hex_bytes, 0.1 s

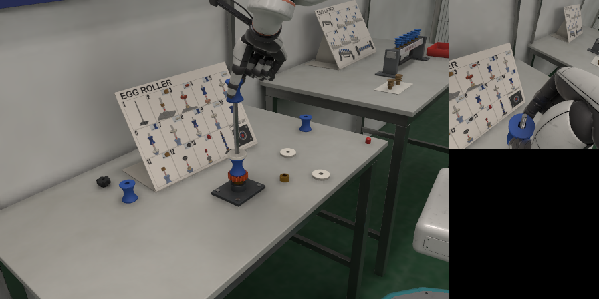R 12 314 977, -40 91 15, 34 0 94, 11, tips 21 43 176, 22 87 178, 9 64 89, -14 61 79, -31 59 73. Base. Camera 617, -2 44 90, 100 5 0

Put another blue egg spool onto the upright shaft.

78C7FE8F8800800800FFF800800800800800800800800800800800800800800800800800800
